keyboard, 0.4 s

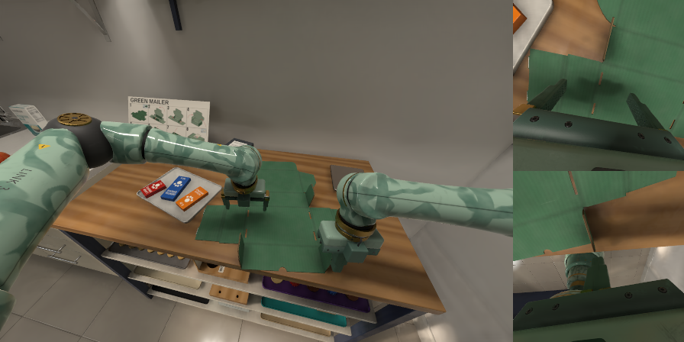R 191 430 175, -2 98 -18, 100 1 -5, 0. L -34 440 362, -1 98 20, 100 2 -4, 110. Base. Head 11 39. Camera 503, 0 63 78, 100 0 0

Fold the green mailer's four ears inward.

R> f4 w3 L> d1 f44 j1
